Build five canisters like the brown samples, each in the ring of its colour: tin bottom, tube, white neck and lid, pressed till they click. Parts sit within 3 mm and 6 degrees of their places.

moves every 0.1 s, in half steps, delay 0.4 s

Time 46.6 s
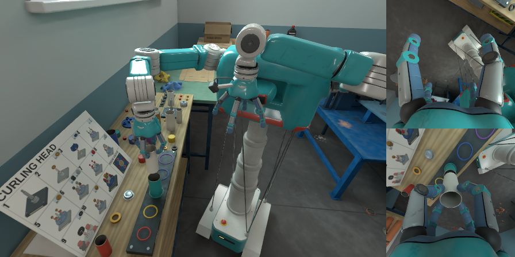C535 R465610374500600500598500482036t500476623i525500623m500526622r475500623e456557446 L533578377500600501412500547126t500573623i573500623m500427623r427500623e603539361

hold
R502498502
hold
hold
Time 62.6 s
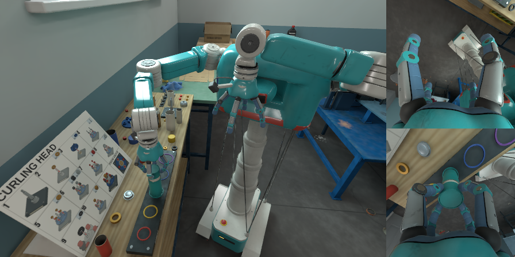C535 R464632374500600501600500500040t500474622i527500623m500527622r473500622e457569444 L533578377500600501412500547126t500573623i573500623m500427623r427500623e603539361

R500508502
R500512502
R500514502
R500516502
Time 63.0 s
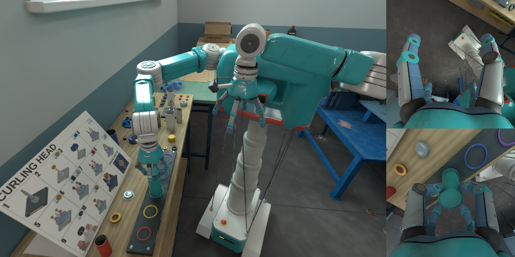C535 R464635374500600502600500500040t500474622i527500623m500527622r474500622e458570444 L533578377500600501412500547126t500573623i573500623m500427623r427500623e603539361

hold
hold
Ri480499492r518499493
hold
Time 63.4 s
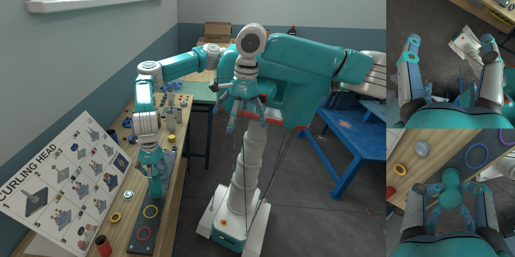C535 R464636373500600501600500500040t500474622i527500622m500527622r474500622e458571443 L533578377500600501412500547126t500573623i573500623m500427623r427500623e603539361

hold
R500506502t500507498i490499497m500490497r510499497
R502500502t500501500i499500500m500499500r501500500
R502498502t500499500i501500500m500501500r499500500
R500496502t500497500i502500500m500502500r498500500
Rt500496500i503500500m500503500r497500500
Rt500492500i508500500m500508500r491500500
Rt500491500i509500500m500509500r490500500
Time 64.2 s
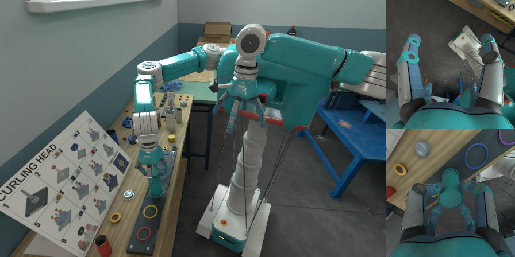C535 R465636373500600501600500500042t500473623i528500623m500528622r473500623e458571443 L533578377500600501412500547126t500573623i573500623m500427623r427500623e603539361

hold
hold
R502492502t500497500i503500500m500503500r497500500
R502484502
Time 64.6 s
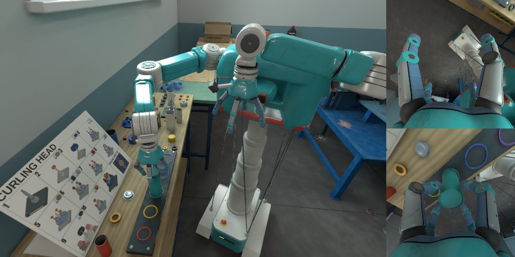C535 R464636373500600502600500500050t500468623i532500623m500532622r469500623e458571443 L533578377500600501412500547126t500573623i573500623m500427623r427500623e603539361

R502470502
R499460506
R492460529500504502500
R483468558500508502500
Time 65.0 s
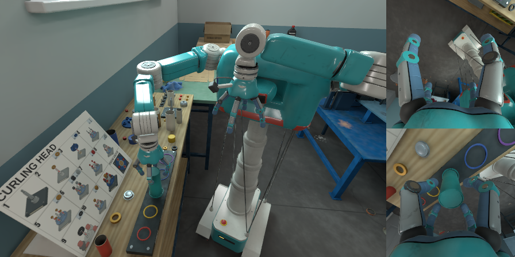C535 R464635373500600502600500500065t500461623i539500623m500539622r461500623e458570443 L533578377500600501412500547126t500573623i573500623m500427623r427500623e603539361

R471480585500512500500
R465490598500514498500
R465494604500514500500
R465496604500514500500
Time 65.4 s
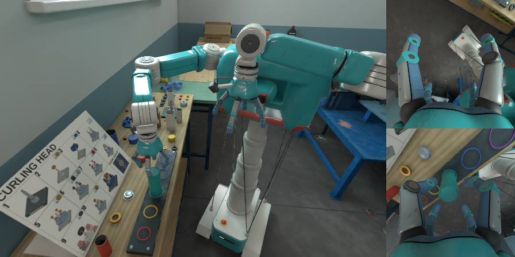C535 R463628377499600501600501498067t500460623i540500623m500540622r460500623e455567446 L533578377500600501412500547126t500573623i573500623m500427623r427500623e603539361

R464496606500516500500
R465498604500516500500
R465498604500514500500e494470598
R465498604500514498500e502466599
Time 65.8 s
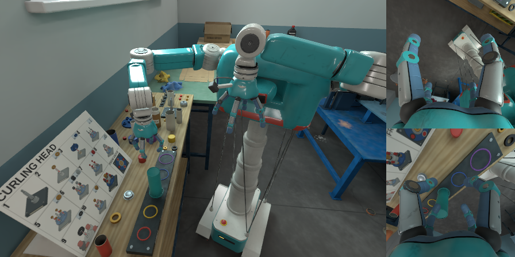C535 R456626398499600501599501488067t500460623i540500623m500540622r460500623e446563465 L533578377500600501412500547126t500573623i573500623m500427623r427500623e603539361

R465498604500514498500e510462598
R465500604500516500500
R465498604500516500500
R465498604500514500500
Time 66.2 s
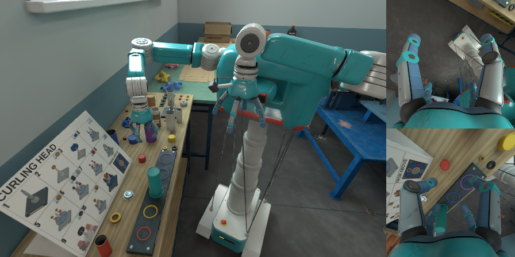C535 R448626421499600501597501476067t500460623i540500623m500540622r460500623e443558488 L533578377500600501412500547126t500573623i573500623m500427623r427500623e603538361

R465498604500514500500
R465500604500514500500
R465500604500516500500
R465498604500516500500
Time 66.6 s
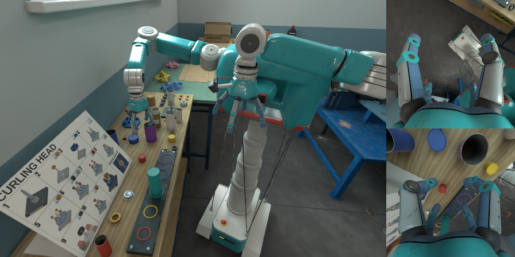C535 R441626444500600501594500465067t500460623i540500623m500540622r460500623e447550509 L533578377500600501412500547126t500573623i573500623m500427623r427500623e603539361

R465498604500514500500
R465498604500514500500
R465500602498516500500
R465500604498516500500e534480531
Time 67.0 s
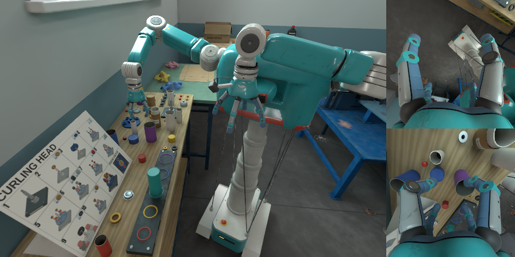C535 R434626463499600500590501457067t500460623i540500623m500540622r460500623e455540524 L533578377500600501412500547126t500573623i573500623m500427623r427500623e603539361

R463500604500514500500
R463500604500514500500
R465506604500514500500
R465512602500514500500
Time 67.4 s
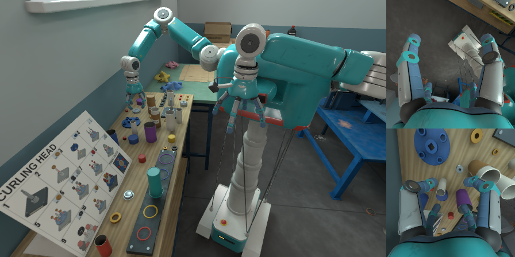C535 R426626489500600500584500445067t500460623i540500623m500540622r460500623e464532533 L533578377500600501412500547126t500573623i573500623m500427623r427500623e603539361

R465522600500514500500
R466534594500514502500
R469552585502512502500
R475568571502510500500
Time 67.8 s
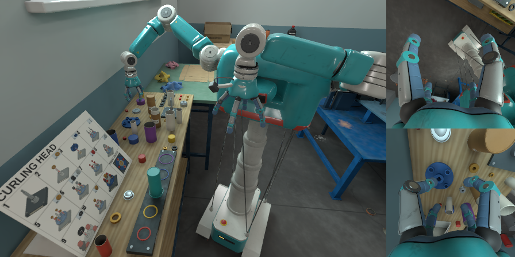C535 R418627512500600499578500437067t500460623i540500623m500540622r460500623e470530537 L533578377500600501412500547126t500573623i573500623m500427623r427500623e603539361

R481574552500508500500
R488568531
R494554515
R499542506502502500500
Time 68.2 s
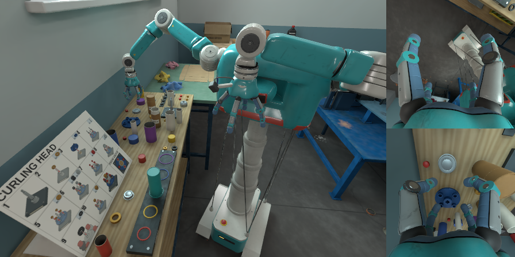C535 R412636531499600500571500430067t500460623i540500623m500540622r460500623e466534536 L533578377500600501412500547126t500573623i573500623m500427623r427500623e603539361

R502528502
R500516500
R502508502
hold
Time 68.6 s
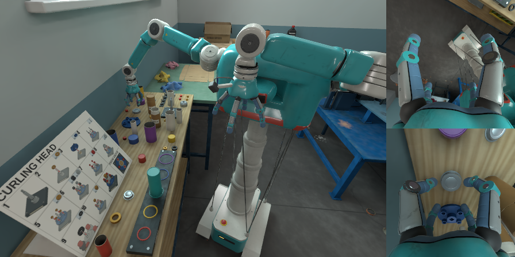C535 R409649537500600499569500428067t500460623i540500623m500540622r460500623e458543530 L533578377500600501412500547126t500573623i573500623m500427623r427500623e603539361

R500500500
hold
hold
hold
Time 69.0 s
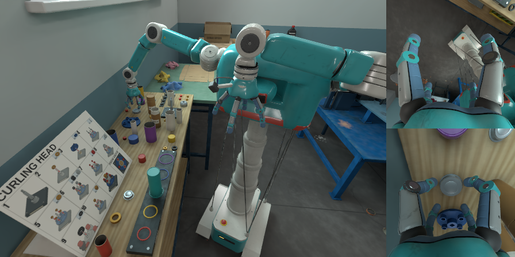C535 R409654538500600500568500427067t500460623i540500623m500540622r460500623e455546528 L533578377500600501412500547126t500573623i573500623m500427623r427500623e603539361

R502512500
R504528501
R502532500
R502526502
R500518500
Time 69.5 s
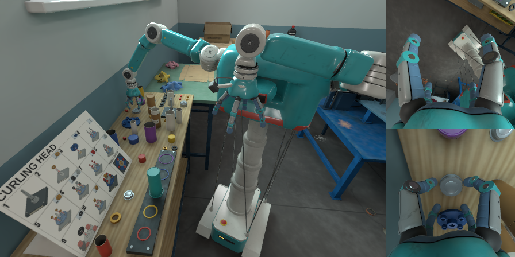C535 R409654538500600500568500427067t500460623i540500623m500540622r460500623e455546528 L533578377500600501412500547126t500573623i573500623m500427623r427500623e603539361

R500510500
R500504500
hold
hold
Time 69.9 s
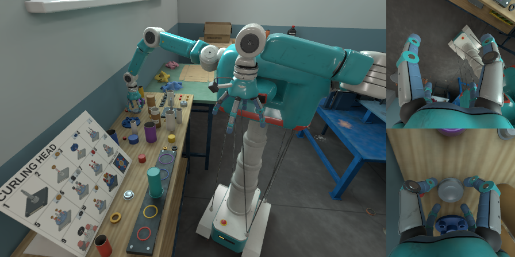C535 R410661537500600500568500427067t500460623i540500623m500540622r460500623e452550525 L533578377500600501412500547126t500573623i573500623m500427623r427500623e603539361

R502498502t500504500i496500500m500497500r504500500
R502500502t500512500i488500500m500489500r512500500
hold
Rt500510500i490500500m500489500r510500500
R502498500t500501499i497500499m500497499r503500499
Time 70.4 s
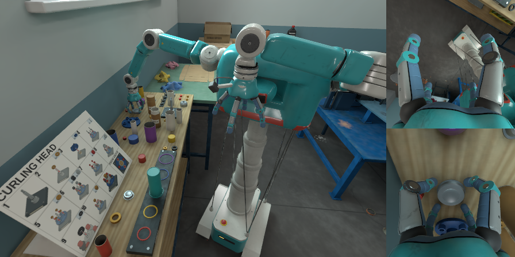C535 R409662538500600500568500427067t500460623i540500623m500540622r460500623e452552524 L533578377500600501412500547126t500573623i573500623m500427623r427500623e603539361

Rt500504498i492500497m500492498r508500497
Rt500505498i491500497m500491497r509500497
hold
R500494500m500492498
R500482500
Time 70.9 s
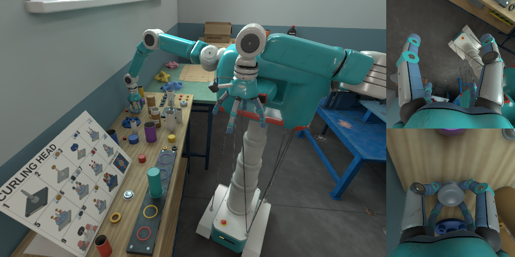C535 R410663538500600500568500427050t500469623i532500623m500533623r468500623e452552524 L533578377500600501412500547126t500573623i573500623m500427623r427500623e603539361

R502464498
R505444493498496500500
R508430483498494500500
R513420463500490500500e540446535
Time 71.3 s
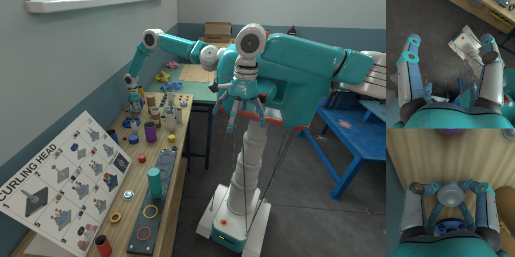C535 R410663538500600500568500427049t500469623i531500623m500532623r469500623e452552524 L533578377500600501412500547126t500573623i573500623m500427623r427500623e603539361

R517418444500484500500e541444527
R525428427500476500500
R529444413500472500500
R534460406500472500500
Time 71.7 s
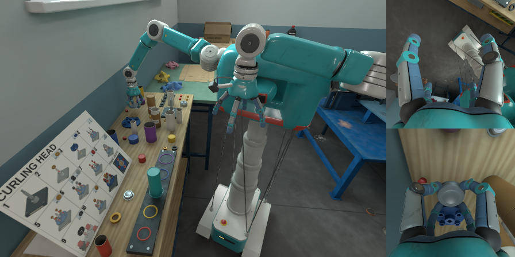C535 R410652535500600499570500429049t500469623i531500623m500532623r469500623e457544529 L533578377500600501412500547126t500573623i573500623m500427623r427500623e603539361

R537474402500470500500
R541484400500470500500
R543490401500470500500
R545494401500468500500
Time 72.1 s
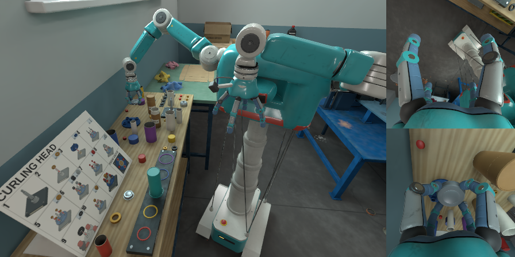C535 R416636517499600500582501443049t500469623i531500623m500532623r469500623e465533534 L533578377500600501412500547126t500573623i573500623m500427623r427500623e603539361

R547498401500468500500
R549498401498468498500
R551496404498468498500
R553496404498470500500
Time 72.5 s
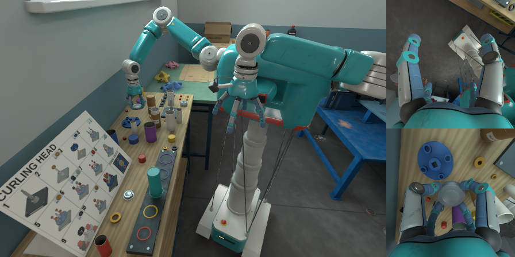C535 R424633495499600500593501463049t500469623i531500623m500532623r469500623e464532532 L533578377500600501412500547126t500573623i573500623m500427623r427500623e603539361

R555496404500470500500
R556496406500468500500
R558498409500468500500
R560498409500470500500
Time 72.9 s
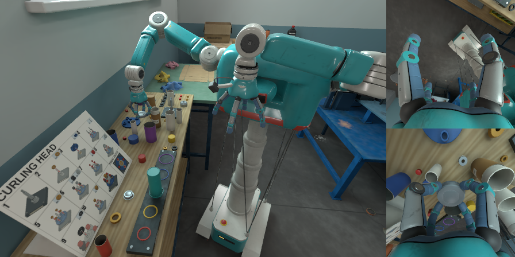C535 R433633476500600500599500483049t500469623i531500623m500532623r469500623e459536528 L533578377500600501412500547126t500573623i573500623m500427623r427500623e603539361

R564500409500468500500e465546429
R564504411498468500500
R563508415498470500500
R565520418500470500500
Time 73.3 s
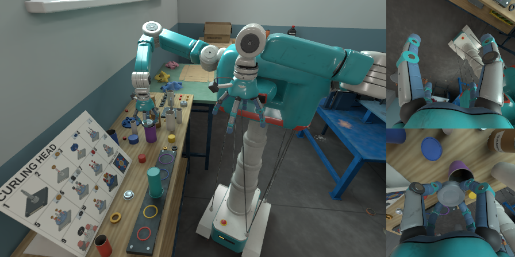C535 R445633456500600500600500507049t500469623i531500623m500532623r469500623e451546519 L533578377500600501412500547126t500573623i573500623m500427623r427500623e603539361

R564530423500472502500
R554540438500478502500
R538544454500484500500
R523544475500490500500
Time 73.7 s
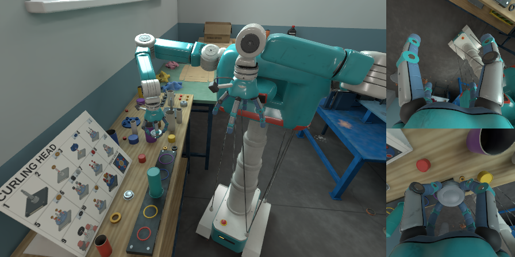C535 R460635433500600499595500532049t500469623i531500623m500532623r469500623e444557502 L533578377500600501412500547126t500573623i573500623m500427623r427500623e603538361

R511538489498494500500
R504526499
R502514500
R500506502
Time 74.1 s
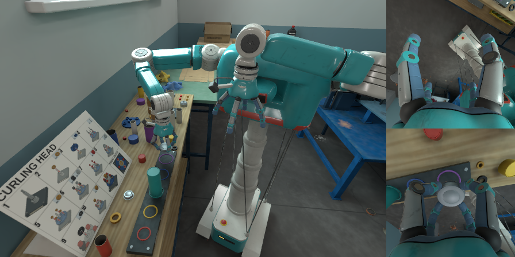C535 R470645421500600500589500546049t500469623i531500623m500532623r469500623e443568485 L533578377500600501412500547126t500573623i573500623m500427623r427500623e603538361

R500502502
hold
hold
hold
